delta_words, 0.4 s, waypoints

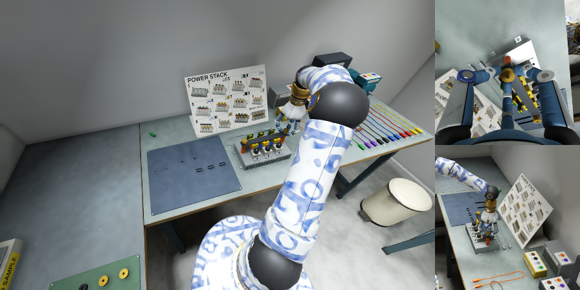R 307 563 576, 1 100 0, -65 0 -76, 27, tips 0 -21 146, 19 11 146, -19 11 146. Base. Camera 689, 0 76 65, 100 0 0

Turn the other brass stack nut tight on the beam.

R right 0 cw 26 close 7t500506501i496498500m501501500 B501500500
